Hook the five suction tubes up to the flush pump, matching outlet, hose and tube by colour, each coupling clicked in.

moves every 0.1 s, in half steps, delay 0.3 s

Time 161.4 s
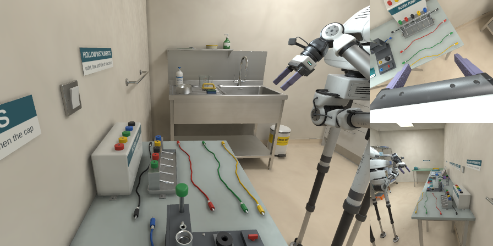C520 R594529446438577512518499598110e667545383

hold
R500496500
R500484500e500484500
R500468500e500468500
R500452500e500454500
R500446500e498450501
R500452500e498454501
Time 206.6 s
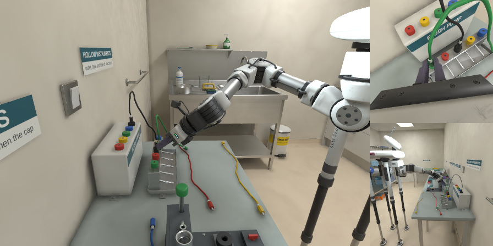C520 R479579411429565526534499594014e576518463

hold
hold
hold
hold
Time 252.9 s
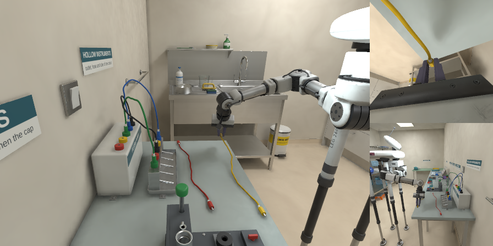C520 R552606500507592538402500518015e636530485

R442478464472522510500
R442476464471524512500
R441476466471524512500
R441476466473522515500
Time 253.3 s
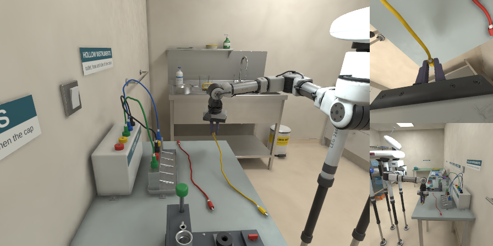C520 R540601492506599516406500534015e628532486

R439476465475522515500
R439476465474522517500
R439476467474524517500
R439476467473524519500
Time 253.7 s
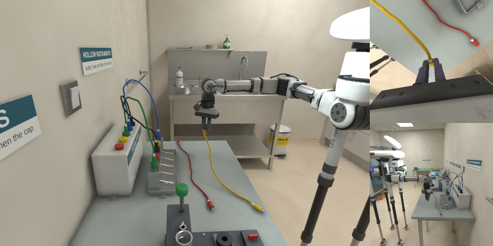C520 R528596485498600495413500549015e621536485

R437474467475522520500
R436472469477522520500
R436472469479522521500
R438472469479524523500
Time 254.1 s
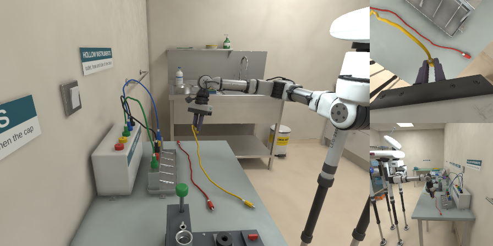C520 R515591477483596478422501563015e616540485

R438474469478524525500
R438472471480524525500
R436472471482522526500
R436470471484522527500
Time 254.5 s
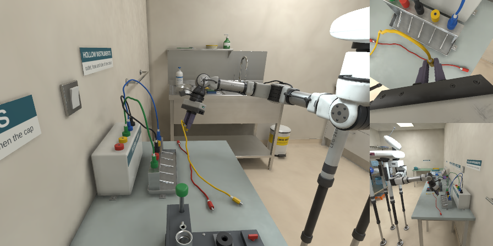C520 R504586471468589469432501573015e613545484

R436472471484524527500
R433476472484522527500
R431496471487516521500
R432514469494510513500
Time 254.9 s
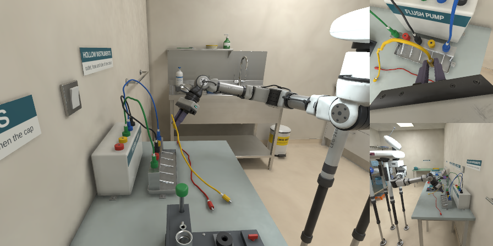C520 R489579464445575465447500585015e611550483

R441528472498506506500
R454528478
R474520488
hold
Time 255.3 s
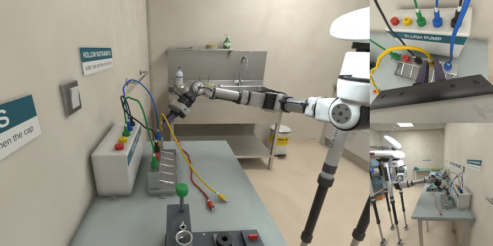C520 R475579458432565466456501590015e606555481

hold
hold
hold
hold
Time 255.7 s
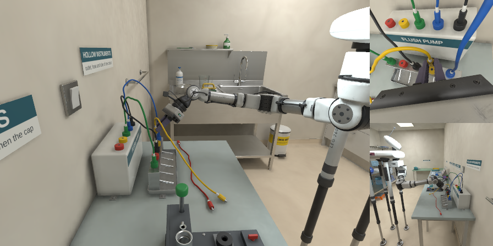C520 R470583456432565467457500590015e600556479

R504508495498500501500
R507518490
R509524492499500502500
R506522495499500502500
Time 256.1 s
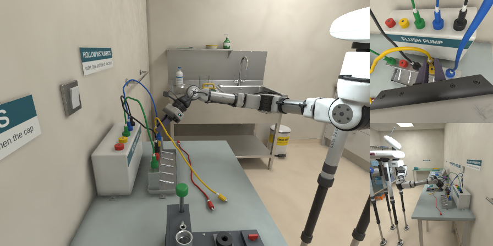C520 R470583456432565467456500590015e601556479

R502520499
R501520498
R500520500
R500522500501500498500
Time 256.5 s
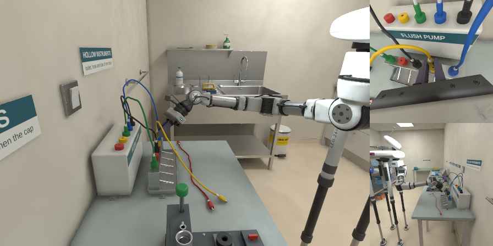C520 R472588454431564466457501590015e603560479

R500526500501500496500
R500534500502500494500
R500544500502500492500
R502554501503500490500
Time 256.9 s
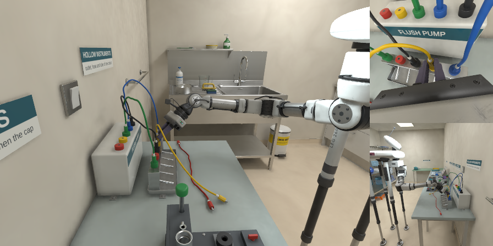C520 R472591454431564466456501590015e603562479

R502548501
R502548501503500488500
hold
hold
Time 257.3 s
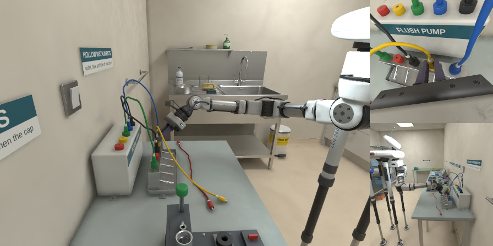C520 R472593454430563467457500590015e603563478

R500522500500500492500
R500500500499498498500
R500496500
R500494500
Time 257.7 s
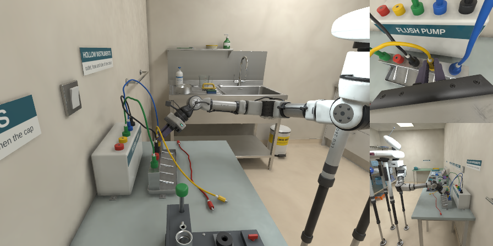C520 R472593454430563467457500590015e603563478

hold
hold
R500494500499502502512
hold
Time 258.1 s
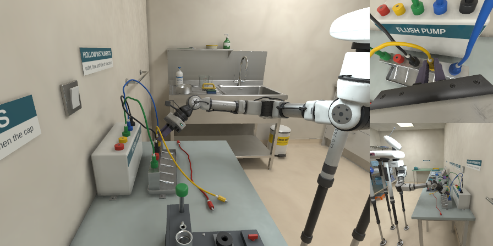C520 R472593454431564466456500590015e603563479

R500494500499500502500
hold
hold
hold
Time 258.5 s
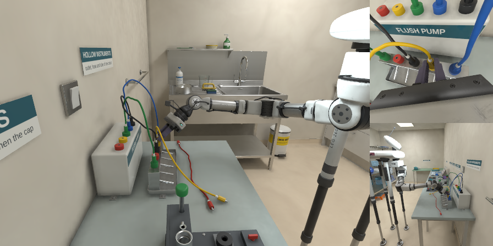C520 R472592454430563466457500590023e603562479

R515492506
R541470518501502496500e534492512
R566452532503504490500e552470522
R584448539508508481500e559446526
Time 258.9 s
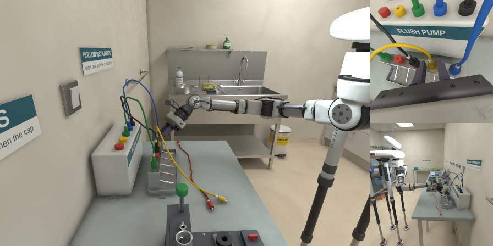C520 R472592454430563466456500590027e603562479

R590458527512512474500e553426524
R587474496512516468500e545424517
R576496462512518466500
R564516431510520465500
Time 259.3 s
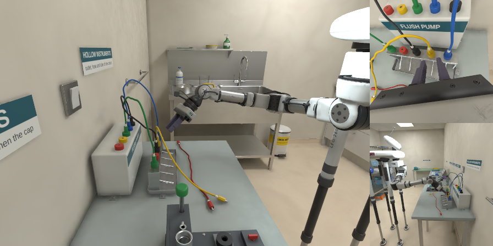C520 R486583461435570472461501592027e612557483

R556526410510520465500
R552530401508520467500
R552530401506520466500
R553530399504522466500
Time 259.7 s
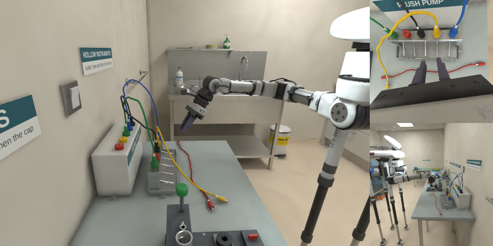C520 R501583452450585486474501596027e618542485

R553530399503524468500
R551528398503524468500
R551528398501524467500
R551528398499524466500
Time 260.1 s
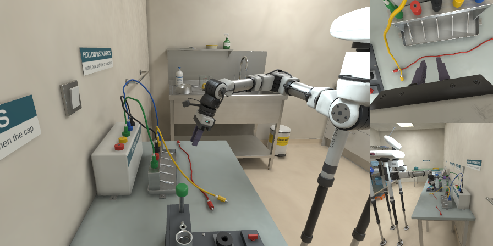C520 R511588434467594495487501599027e609531483

R550534402497524468500
R548540408494526469500
R544548415494524469500
R539552426493522473500
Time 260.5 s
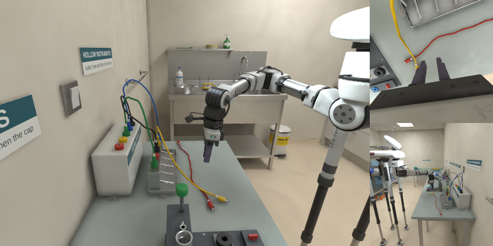C520 R523594410492600501507500600027e593526476

R526540447496516480500
R514520475
R502504494499502498500
hold
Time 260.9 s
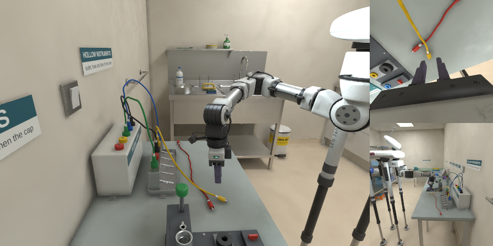C520 R532604394512599497523500597027e579531468

hold
R500500500
R500504500501500498500
R504522499497500489500
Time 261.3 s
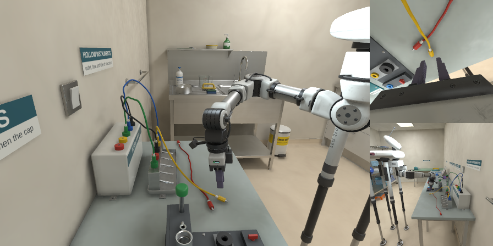C520 R533606392515599496525500597027e577533467

R506544500496498480500e487542494
R506556500494496477500
R504556499495496482500
R502546499497498489500
R502534501
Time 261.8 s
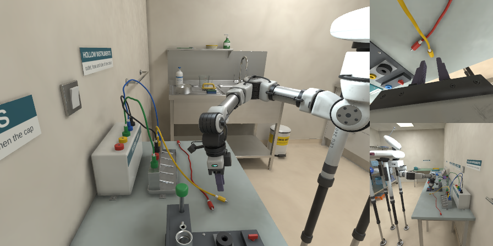C520 R534610392522597495525499597027e575537466

R500518500
hold
hold
R500500500500500500474
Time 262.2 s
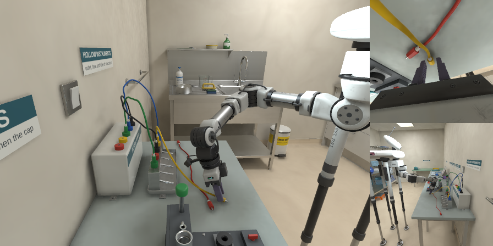C520 R534619392531595493523499597027e573544464

hold
hold
hold
hold
hold
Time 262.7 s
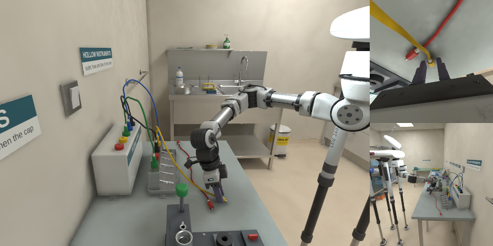C520 R534621392531595493523499597021e573544464

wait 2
R491466503503502511500
R476430510506504523500
R461406520507504531500
R448404526509504534500
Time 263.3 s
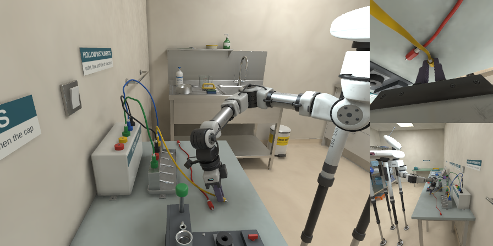C520 R534620392531595493523499597014e573544464

R434408533511504534500
R424414538511504534500
R417418540510504536500
R416420544510504536500e515464500
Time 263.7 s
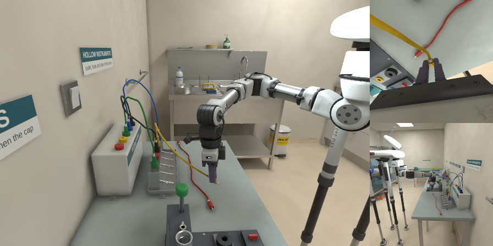C520 R527604396511599497526500597014e577532467

R416420544511504534500
R417420542511504534500
R411422539510504536500
R406430537512504537500
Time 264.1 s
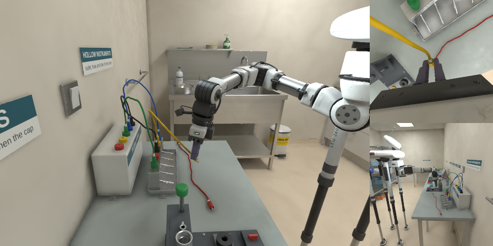C520 R510586404486599505528500596014e580521467

R394442527512504537500
R384458518514506537500
R378476510514506537500
R378488504514504537500
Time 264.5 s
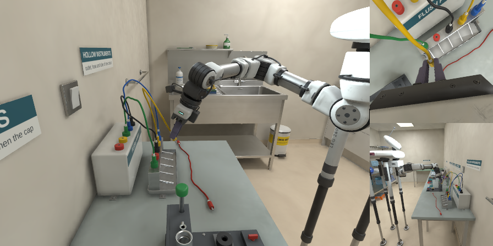C520 R489568412459590514532500595014e581515465

R380496502513504535500
R385498508512504531500
R407502525508502523500
R433506545504500514500
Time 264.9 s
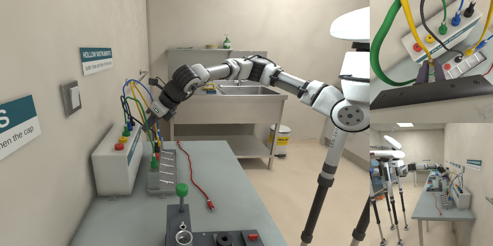C520 R464563414438575523535500594014e573515458

R456506556502500507500
R472508554
R484506533
R494502513
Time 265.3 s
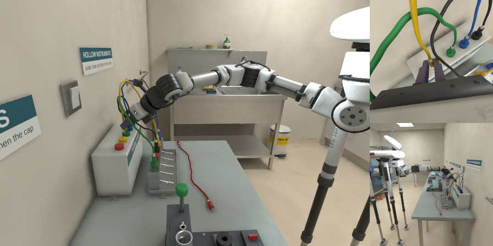C520 R447563419429565527536500593014e565520452

hold
hold
hold
hold
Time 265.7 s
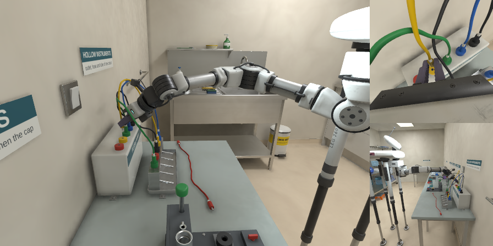C520 R443564426428564527536500593014e565522453

hold
R500510494
R501520488
R501526488
R500524494
R499520498
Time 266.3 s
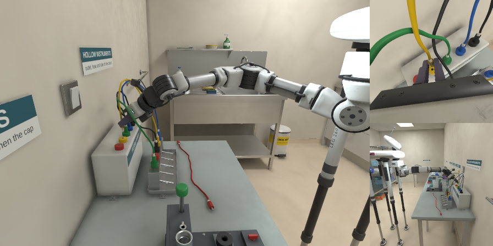C520 R443564426428564528536500593014e565522453

R500518500
R500520500
R500522500501500498500
R501526498
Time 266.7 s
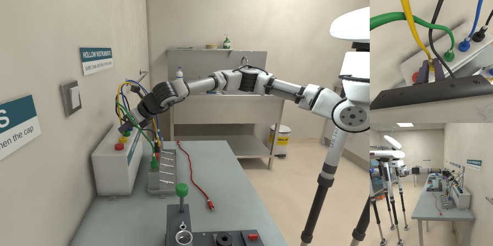C520 R443569424428564527536500593014e564524453

R502536499497500495500
R502548499497500491500
R502558499495500488500
R502552499
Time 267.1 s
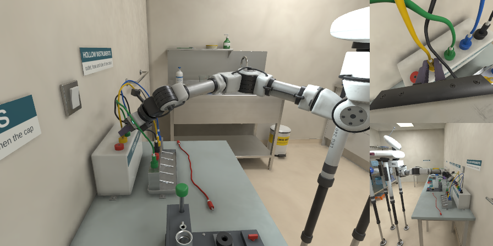C520 R443572424428564528536500593014e564526453

hold
R502552499
hold
hold
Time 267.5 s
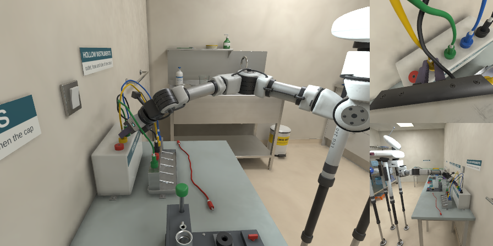C520 R443574424428564528536500593015e563528453

R500524500498500493500
R500502500501500498500
R500496500e502484499
Re502488499
hold
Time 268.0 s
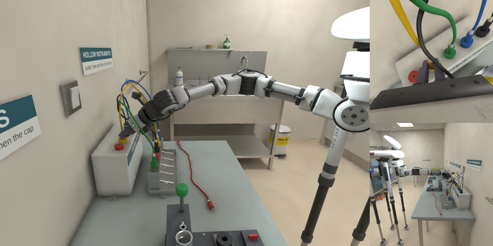C520 R443575424428563528536500593014e563528453

hold
R500496500499500502512
hold
hold
